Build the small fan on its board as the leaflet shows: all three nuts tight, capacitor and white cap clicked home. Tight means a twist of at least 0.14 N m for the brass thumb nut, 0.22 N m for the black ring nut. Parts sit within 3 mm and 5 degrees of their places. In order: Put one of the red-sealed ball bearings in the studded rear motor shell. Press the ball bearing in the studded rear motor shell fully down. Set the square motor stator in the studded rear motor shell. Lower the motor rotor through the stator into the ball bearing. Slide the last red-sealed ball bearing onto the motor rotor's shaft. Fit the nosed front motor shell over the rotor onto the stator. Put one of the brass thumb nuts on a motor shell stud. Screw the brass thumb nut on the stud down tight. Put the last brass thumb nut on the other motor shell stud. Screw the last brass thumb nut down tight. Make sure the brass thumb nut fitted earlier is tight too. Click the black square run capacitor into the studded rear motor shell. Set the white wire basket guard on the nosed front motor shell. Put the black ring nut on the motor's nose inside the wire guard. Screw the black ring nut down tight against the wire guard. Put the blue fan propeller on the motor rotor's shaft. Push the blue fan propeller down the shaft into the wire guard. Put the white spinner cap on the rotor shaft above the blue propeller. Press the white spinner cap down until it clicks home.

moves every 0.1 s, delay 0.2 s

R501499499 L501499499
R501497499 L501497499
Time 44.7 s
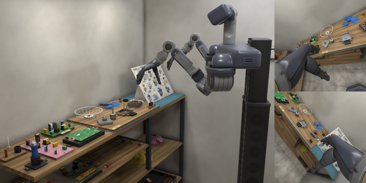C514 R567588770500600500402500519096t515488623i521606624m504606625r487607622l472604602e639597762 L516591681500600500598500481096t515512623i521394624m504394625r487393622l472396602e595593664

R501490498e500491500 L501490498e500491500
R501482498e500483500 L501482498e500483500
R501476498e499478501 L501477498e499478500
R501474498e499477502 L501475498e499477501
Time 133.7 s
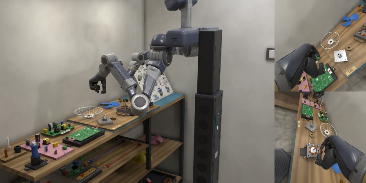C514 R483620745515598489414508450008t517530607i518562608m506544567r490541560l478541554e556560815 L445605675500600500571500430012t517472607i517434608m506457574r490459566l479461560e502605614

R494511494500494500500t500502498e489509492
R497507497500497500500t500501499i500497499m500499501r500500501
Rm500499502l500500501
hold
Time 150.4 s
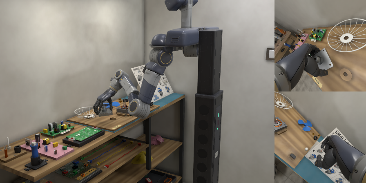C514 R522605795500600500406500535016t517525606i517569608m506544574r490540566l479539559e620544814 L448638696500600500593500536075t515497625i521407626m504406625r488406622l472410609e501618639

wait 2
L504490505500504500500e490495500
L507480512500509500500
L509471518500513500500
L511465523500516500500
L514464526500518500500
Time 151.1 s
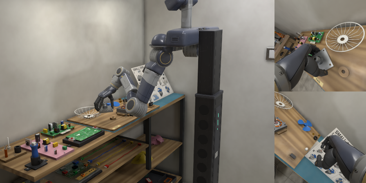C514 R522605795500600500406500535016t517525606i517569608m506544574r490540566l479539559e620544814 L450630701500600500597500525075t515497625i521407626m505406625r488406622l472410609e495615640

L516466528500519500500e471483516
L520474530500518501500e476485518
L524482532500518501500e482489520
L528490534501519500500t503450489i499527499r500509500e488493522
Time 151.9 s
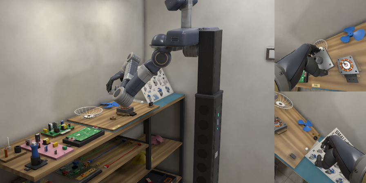C514 R522605796500600500406500535016t517525606i517569608m506544574r490540566l479539559e620544814 L468614728499600500596501472075t515497625i521407626m504406625r488406622l472410609e479606655

L519509520501514500500
L510513511501511500500
L504514504501508500500
L501509499
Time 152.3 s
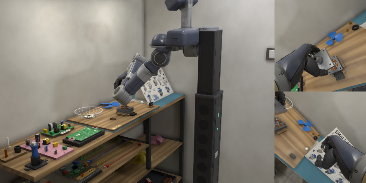C514 R522605796500600500406500535016t517525606i517569608m506544574r490540566l479539559e620544814 L478618740498600500586502449075t516497625i521407626m504406625r488406622l472410609e479606662

L501502498500501500500
hold
hold
hold
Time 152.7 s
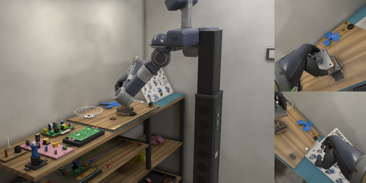C514 R522605796500600500406500535016t517525606i517569608m506544574r490540566l479539559e620544814 L479620740499600501584502445075t516497625i521407626m504406625r488406622l472410609e481607660

hold
hold
L500498498
hold
L500499499
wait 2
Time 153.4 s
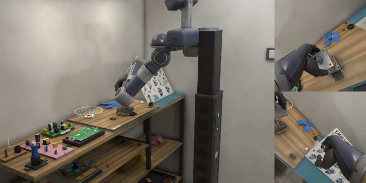C514 R522605796500600500406500535016t517525606i517569608m506544574r490540566l479539559e620544814 L479620740499600501584502446075t516497625i521407626m504406625r488406622l472410609e480607660

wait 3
L499503498501501499500
L499508498501502499500
L500513498
L500516498
L501517498e506505492
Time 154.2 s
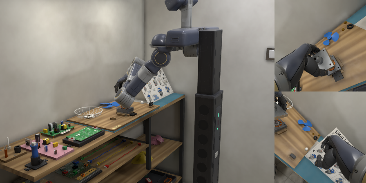C514 R522605796500600500406500535016t517525606i517569608m506544574r490540566l479539559e620544814 L478622740500600501583501444075t516497625i521407626m504406625r488406622l472410609e482608658

L500516499e505504493
L500512499e505503495
R500499499 L501508499
L501506499
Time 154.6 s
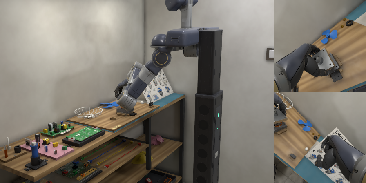C514 R522605796500600500406500535016t517525606i517569608m506544574r490540566l479539559e620544814 L478629740499600501583501444075t516497625i521407626m504406625r488406622l472410609e485610654

L501505498
L500503499
L500500499
hold
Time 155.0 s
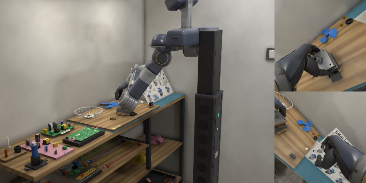C514 R522605796500600500406500535016t517525606i517569608m506544574r490540566l479539559e620544814 L478633740500600501583501444075t516497625i521407626m504406625r488406622l472410609e487612652

hold
L501503499
L501507499
L500509498
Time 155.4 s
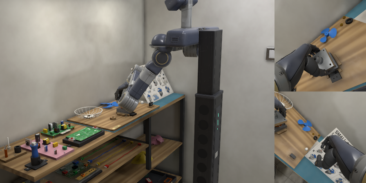C514 R522605796500600500406500535016t517525606i517569608m506544574r490540566l479539559e620544814 L478633740499600501583501444075t516497625i521407626m504406625r488406622l472410609e487612652

L500509498
L501509499
L500508499
L500508499
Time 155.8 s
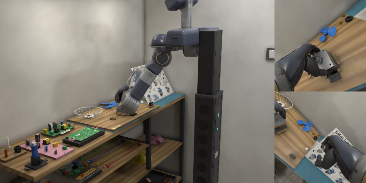C514 R522605796500600500406500535016t517525606i517569608m506544574r490540566l479539559e620544814 L478638740499600501583501444075t516497625i521407626m504406625r488406622l472410609e489613650

L501508499
L501507499
L500505499t502451490
hold
